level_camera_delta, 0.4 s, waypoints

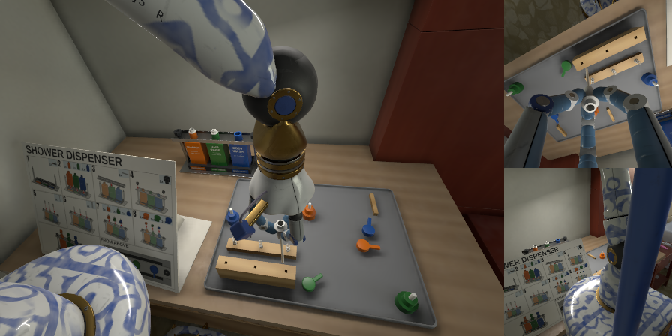R 21 349 221, 1 100 1, -41 0 91, 10, tips 0 -12 146, 14 8 146, -10 5 147. Base. Camera 538, -6 68 73, 100 9 0

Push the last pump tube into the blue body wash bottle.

R465476605511500497490t500506497i492496495m508496495 B500500500
